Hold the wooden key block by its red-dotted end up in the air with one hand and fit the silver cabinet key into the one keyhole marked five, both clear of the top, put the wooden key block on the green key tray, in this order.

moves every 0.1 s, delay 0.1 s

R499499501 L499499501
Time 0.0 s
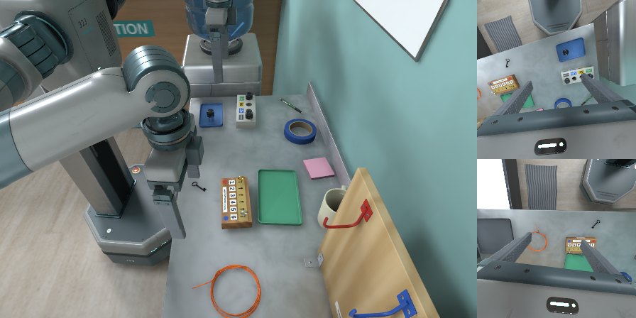C547 R473615326500600500508500600128e394565300 L486604438500600500508500600128e459502512

R498497501 L498497501
R499492501e502494500 L499492501e502496498
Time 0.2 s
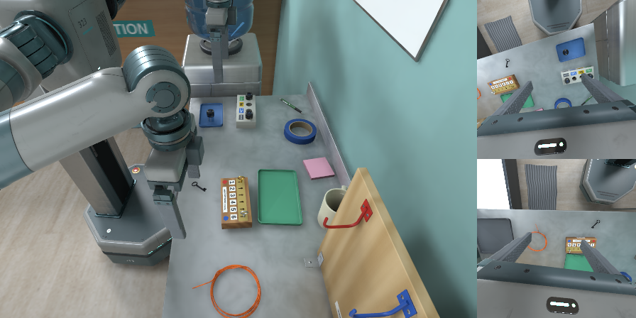C547 R473615326500600500508500600128e394565300 L486604438500600500508500600128e459502512

R499485501e502486500 L500486501e502489498
R499478502e502479500 L500479502e502481498
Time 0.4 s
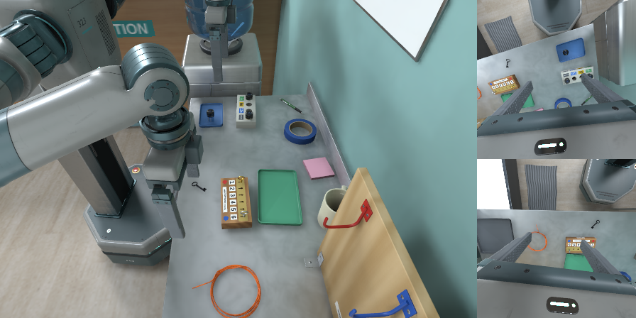C547 R473612326500600500508500600128e394563300 L486601438500600500508500600128e459500512

R499472502e502475501 L499473502e501477499
R499467501e503473501 L498468502e500475500
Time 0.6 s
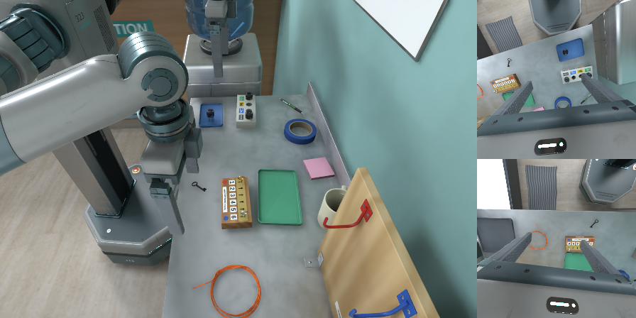C547 R473608326500600500508500600128e394559300 L486597438500600500508500600128e459496512

R499469501e503474501 L498469501e501476499
R499472501e502475501 L499472501e502477498
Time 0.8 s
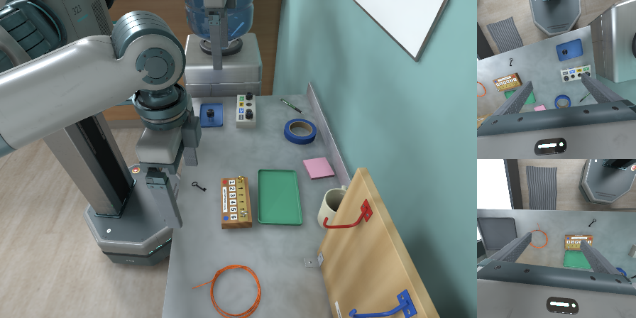C547 R473602326500600500508500600128e394554300 L486591438500600500508500600128e459491513

R499474501e502475500 L499474501e502477498
R499474501e502475500 L500475501e502477498
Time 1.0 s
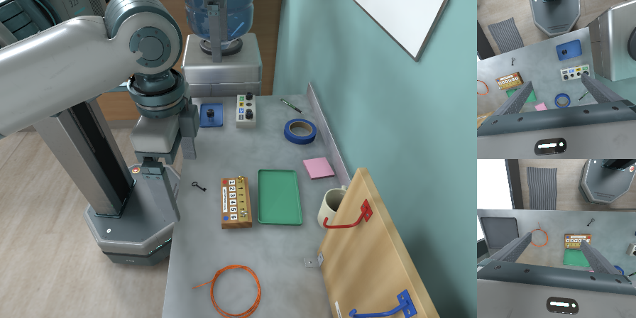C547 R473598326500600500508500600128e394549300 L486587438500600500508500600128e459487513

R499473501e502474500 L499474501e502477498
R499473502e502474500 L499474501e502477498
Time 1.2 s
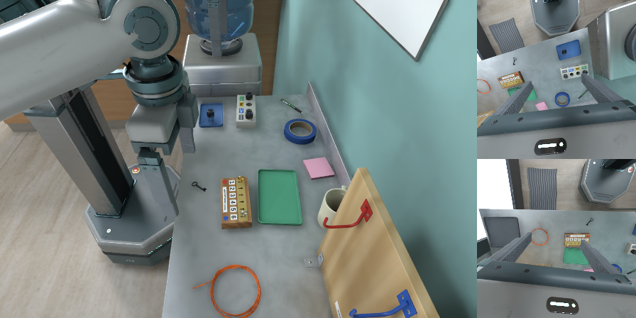C547 R473593326500600500508500600128e394545300 L486582438500600500508500600128e459482513

R499474502e502474500 L498474502e502477498
R499474502e502475500 L499474502e502477498
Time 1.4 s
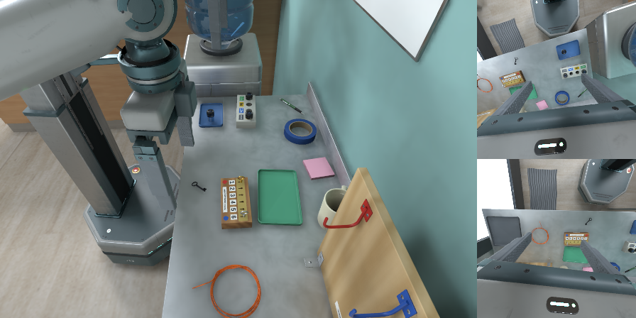C547 R473589326500600500508500600128e394540300 L486578438500600500508500600128e459477513

R499474501e502475500 L499474502e502477498
R499473501e502475500 L499474501e502477498
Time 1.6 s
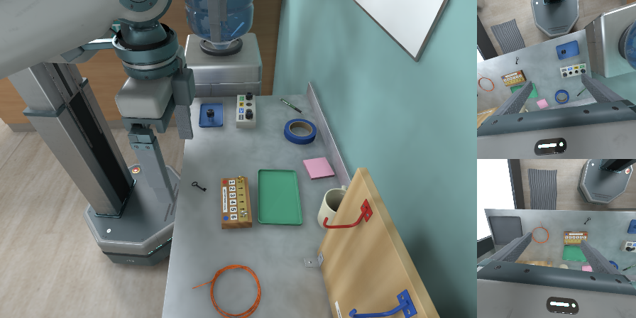C547 R473584326500600500508500600128e394536300 L486573438500600500508500600128e459473513

R499473501e502474500 L499474501e502477498
R499475501e501475500 L499476501e502477497
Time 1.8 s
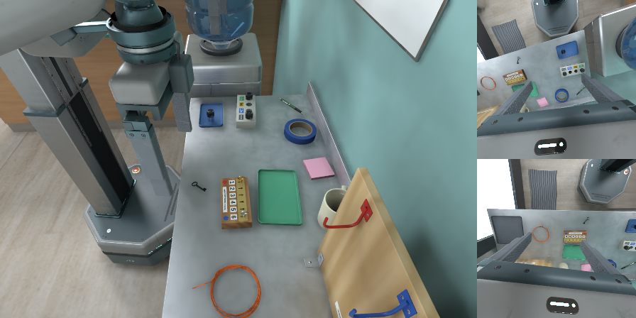C547 R473579326500600500508500600128e394531300 L486568438500600500508500600128e459468513

R499481501e501477500 L499481501e503479496
R498488501e501486500 L498489502
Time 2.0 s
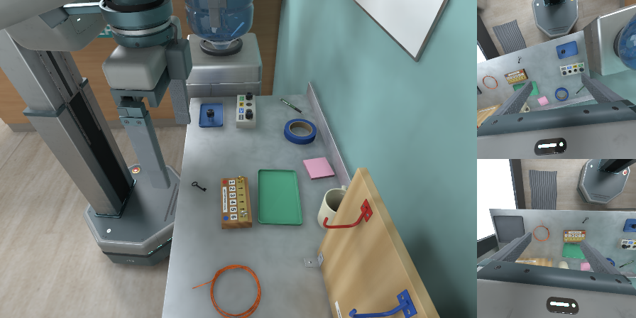C547 R473576326500600500508500600128e394527300 L486565438500600500508500600128e459464512

Re501494500
L499498501
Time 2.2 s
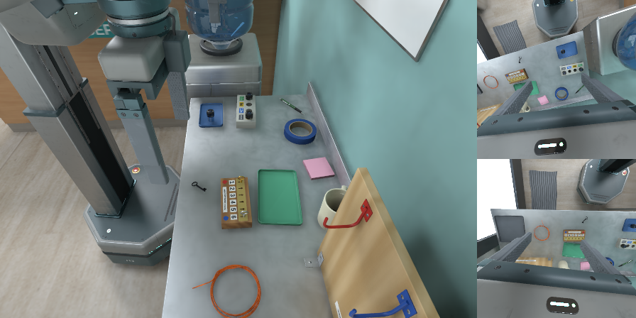C547 R473575326500600500508500600128e394525300 L486564438500600500508500600128e459462512

hold
R499498502
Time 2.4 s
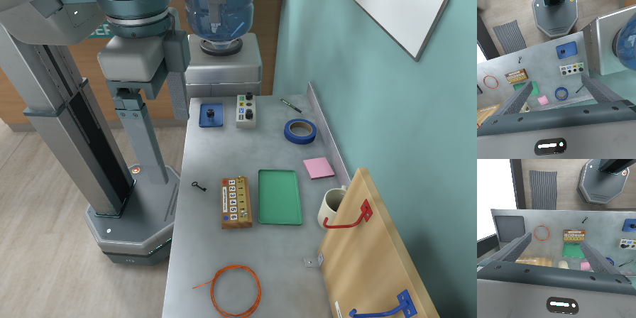C547 R473575326500600500508500600128e394525300 L486564438500600500508500600128e459462512

hold
R499498502500500500475
R500501503500502499500
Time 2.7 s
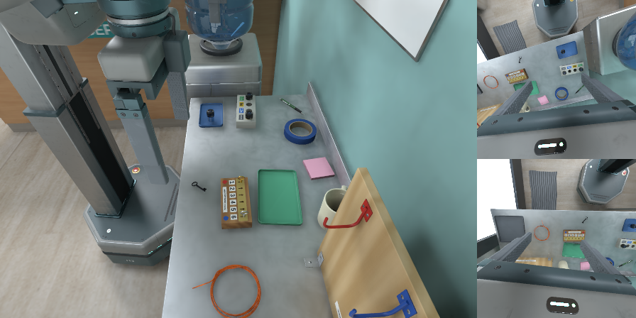C547 R473575326500600500508500600128e394525300 L486564438500600500508500600128e459462512

R501506506499504499500
R504514511498509499500
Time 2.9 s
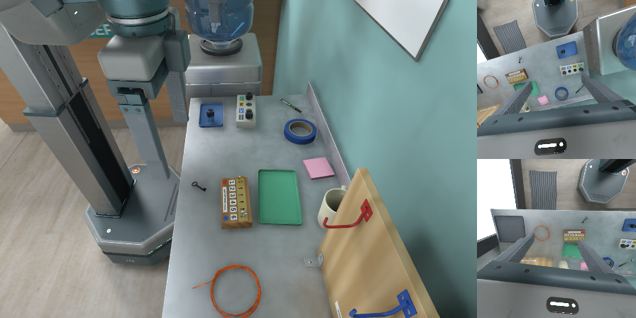C547 R473575326500600500510500600103e394525300 L486564438500600500508500600128e459462512

R507523517498513498500
R510531522497518497500
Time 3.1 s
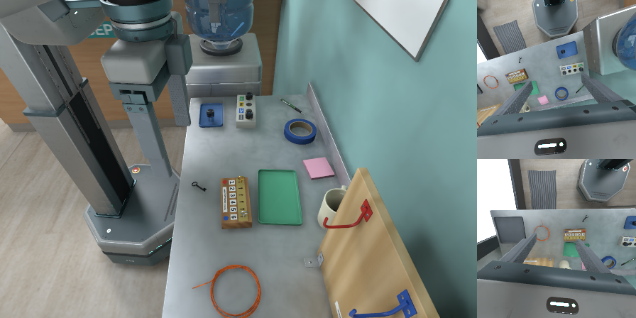C547 R474578328501600499516501599103e395526301 L486564438500600500508500600128e459462512

R511536526497520496500
R511537527496521496500
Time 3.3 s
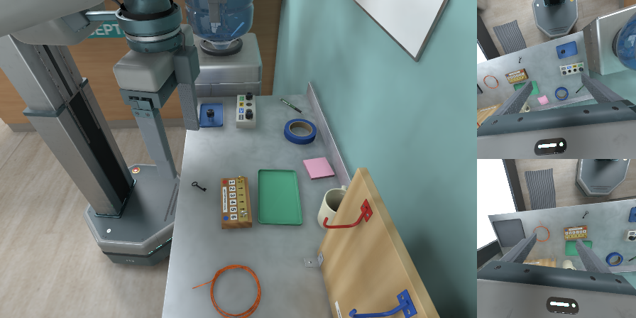C547 R476584332502600497527503596103e398527301 L486564438500600500508500600128e459462512

R511538526497521496500e521506506
R511538526497521496500e523504507
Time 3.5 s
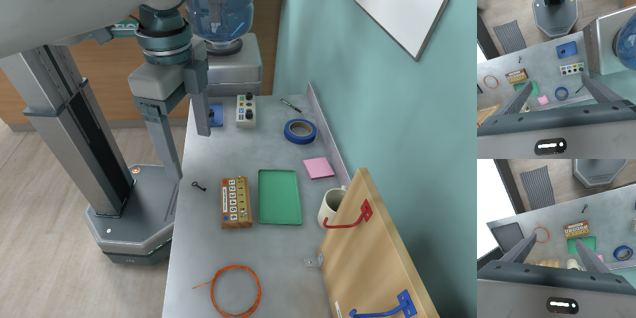C547 R478591337504600494539504592103e402528302 L486564438500600500508500600128e459462512

R511538526497522496500
R511537527497522496500
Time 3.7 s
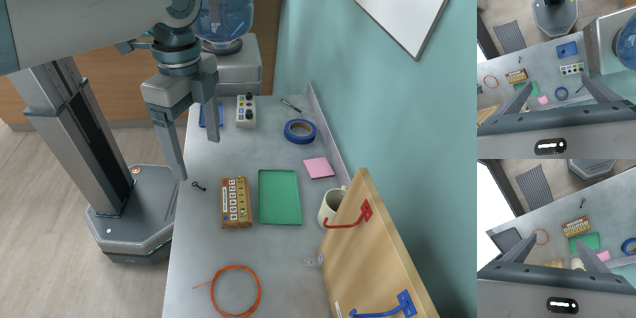C547 R481599341505599491551505586103e406529303 L486564438500600500508500600128e459462512

R511537527497522496500
R510538526497521496500
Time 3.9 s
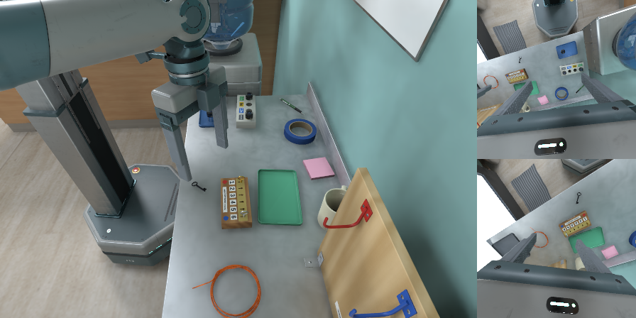C547 R483606345505599488563506578103e411531305 L486564438500600500508500600128e459462512

R510538526497521496500
R510538526496521496500
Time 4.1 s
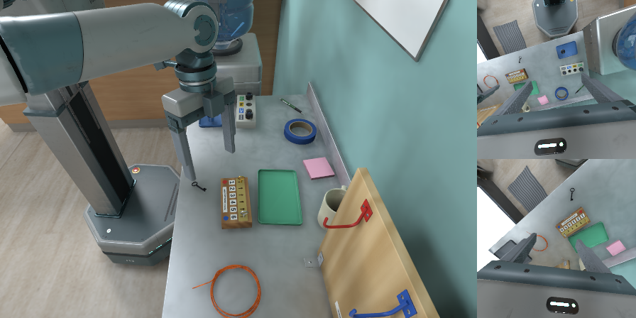C547 R485613350506599485573506568103e417533308 L486564438500600500508500600128e459462512

R511538526496522495500
R511538526496522495500
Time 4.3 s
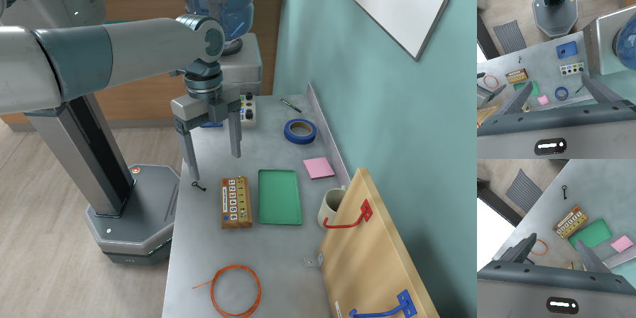C547 R487620354506598482581506558103e424537311 L486564438500600500508500600128e459462512

R510538526497522496500
R510537526497521496500e534521525
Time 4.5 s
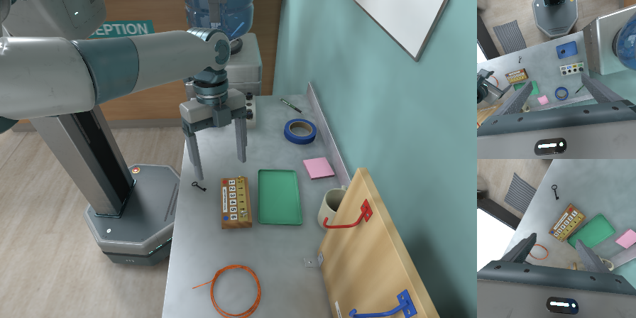C547 R489627359506598479589505546103e430540315 L486564438500600500508500600128e459462512

R510537526497521496500e534521527
R510537526497521496500
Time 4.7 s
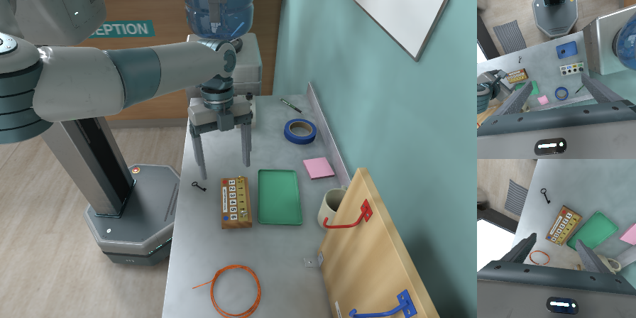C547 R491634363504597476594504534103e436544320 L486564438500600500508500600128e459462512

R509536525497520496500
R507529521497517496500
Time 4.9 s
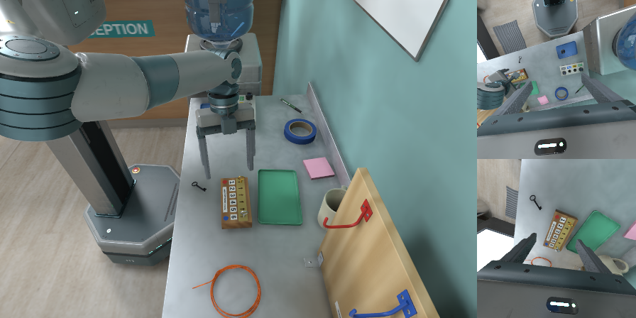C547 R493641368503596474598502521103e441548325 L486564438500600500508500600128e459462512

R505521516498512497500
R502512510499507498500
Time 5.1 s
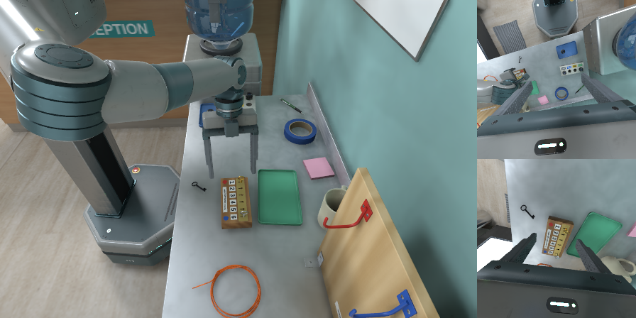C547 R495646371502596471599501510103e445552328 L486564438500600500508500600128e459462512

hold
hold
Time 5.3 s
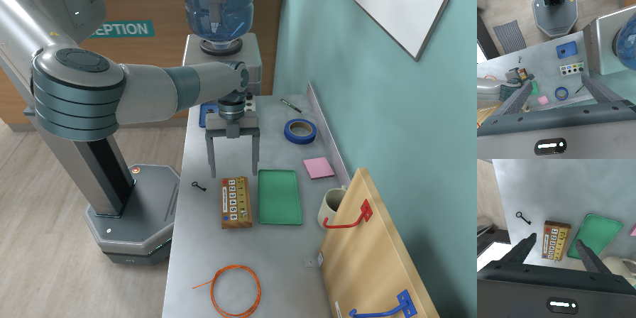C547 R495649373502596471600500506103e445553330 L486564438500600500508500600128e459462512

hold
hold
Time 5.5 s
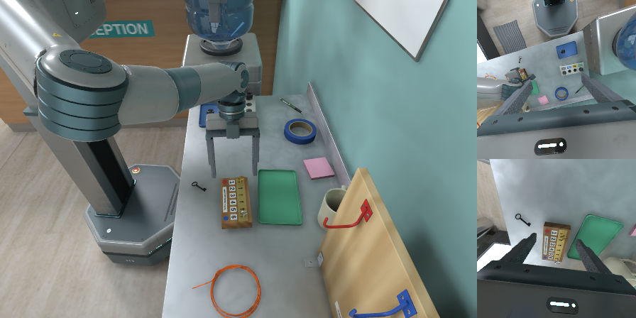C547 R495649373502596471600500506103e445553329 L486564438500600500508500600128e459462512

R500499501
hold
R499502500
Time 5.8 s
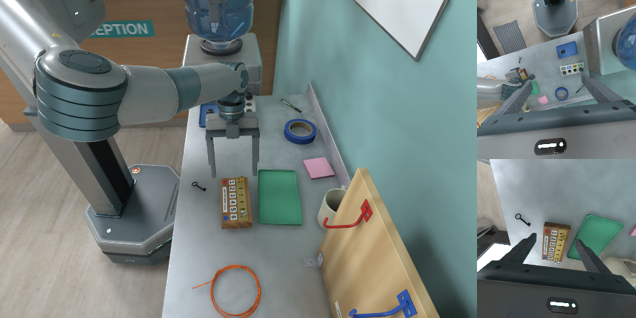C547 R495649373502596471600500506103e445553330 L486564438500600500508500600128e459462512

R499508500
R499518499
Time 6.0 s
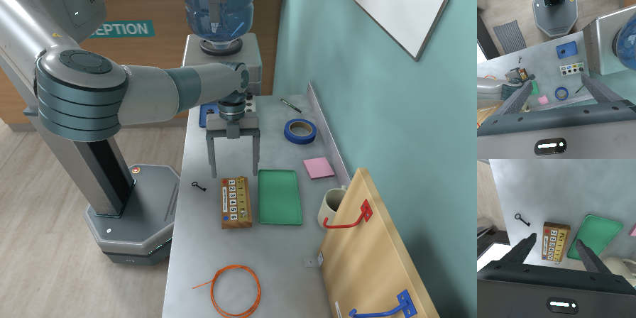C547 R495649373502596471600500506103e445554330 L486564438500600500508500600128e459462512

R499527498
R499529498
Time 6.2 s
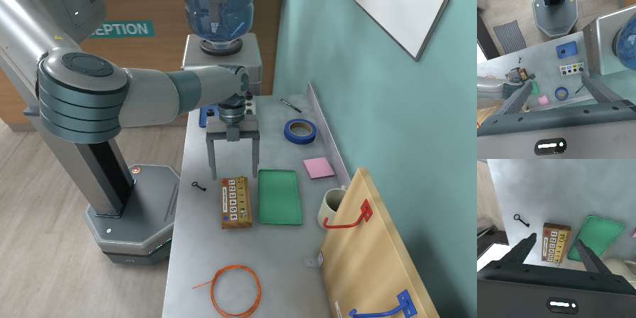C547 R495653372502596471600500506103e445556330 L486564438500600500508500600128e459462512

R499524499499500500500
R499515500
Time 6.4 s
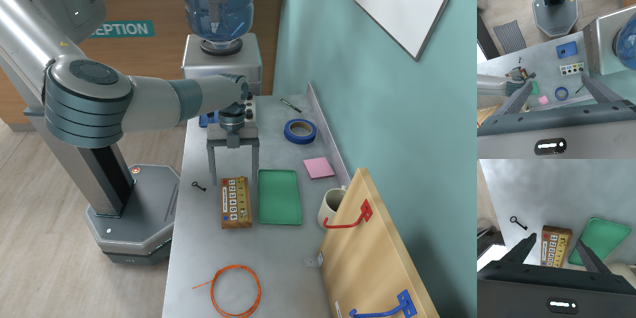C547 R495659371502596471600500506103e446559331 L486564438500600500508500600128e459462512

hold
hold
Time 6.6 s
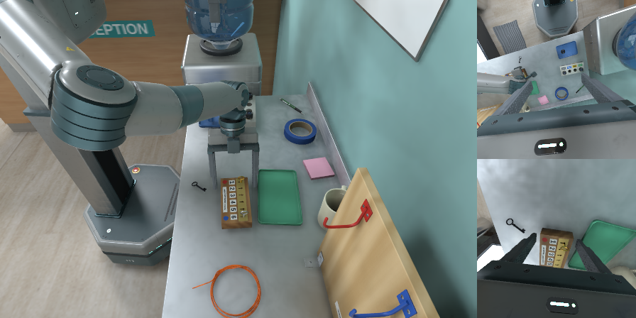C547 R495661371502595470600500506103e446560332 L486564438500600500508500600128e459462512

R499499501500500500460
R499499501500500500460
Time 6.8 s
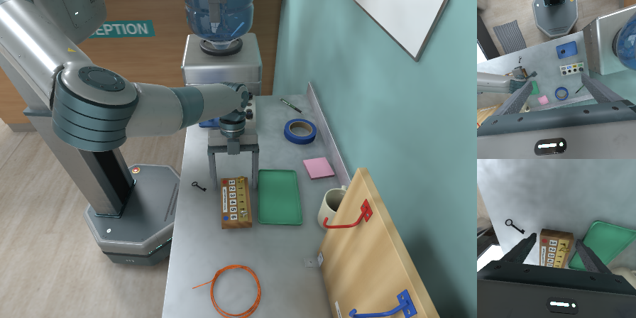C547 R495662371502595470600500506103e446560332 L486564438500600500508500600128e459462512

R499499501500500500460
R499498501500500500490
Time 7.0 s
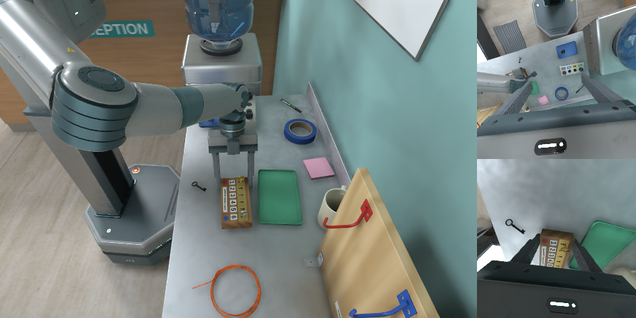C547 R495662371502595470600500506080e446560332 L486564438500600500508500600128e459462512

R499499501500500500490
R499499501500500500490
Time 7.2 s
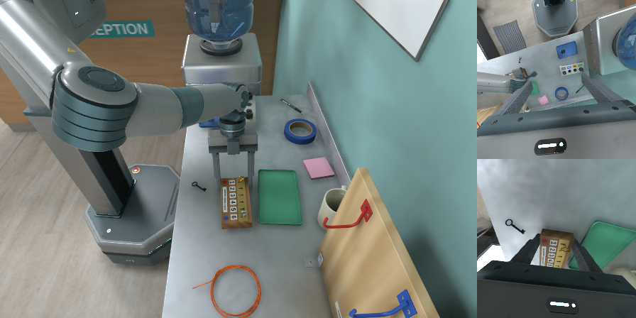C547 R495662371502595470600500506080e446560332 L486564438500600500508500600128e459462512

hold
hold
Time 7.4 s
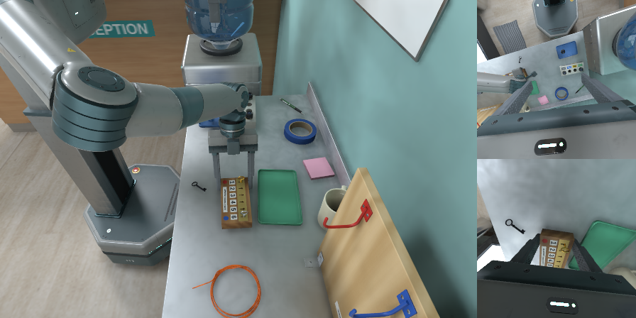C547 R495662371502595470600500506080e446560332 L486564438500600500508500600128e459462512

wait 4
R499498501
R498498502
hold
hold
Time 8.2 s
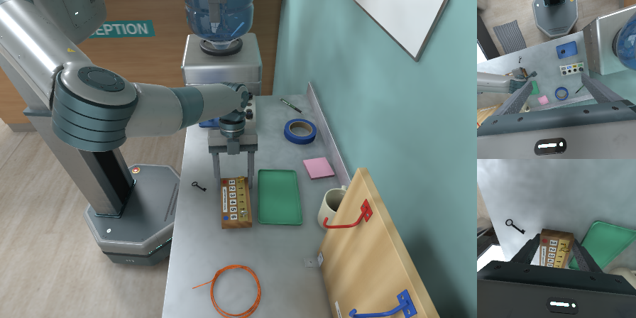C547 R495662372502595470600500506080e446560332 L486564438500600500508500600128e459462512

hold
R499492501 L497499500499502499460
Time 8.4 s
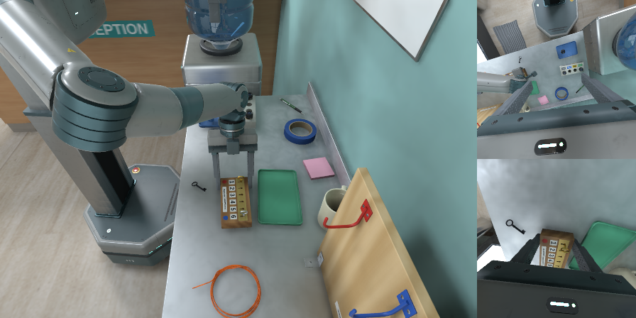C547 R495662372502595470600500506080e446560332 L486564438500600500508500600128e459462512

R499485501 L495500498499506499460
R499474504500503500500 L492500493498511498460
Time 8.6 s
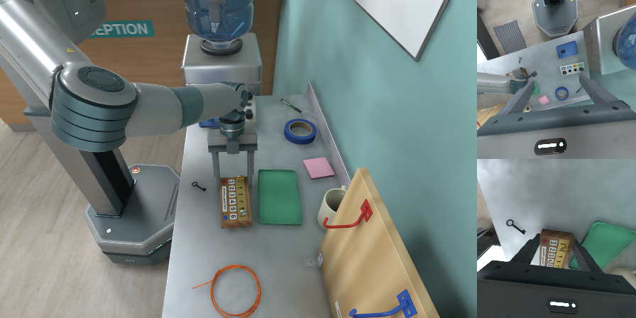C547 R495660372502596471600500506080e445559331 L486564438501600500511500599088e459462512

R499467509500506500500 L489501490498516497460
R498464517499511500500 L487501487497519496460
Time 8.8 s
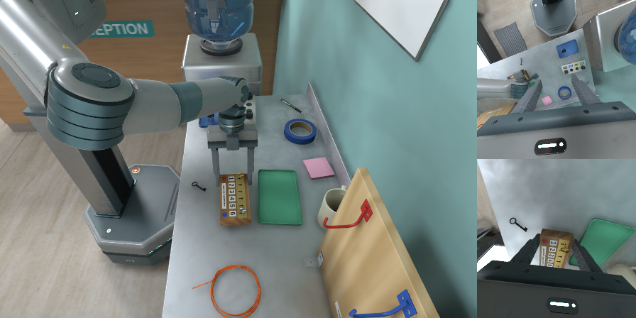C547 R495655373501596471600500503080e446557331 L484564436502600498520501598048e459463512

R497466523499516500500e515487512 L485502486497521496474e502502496
R496468528499520500500 L485502486496521496500
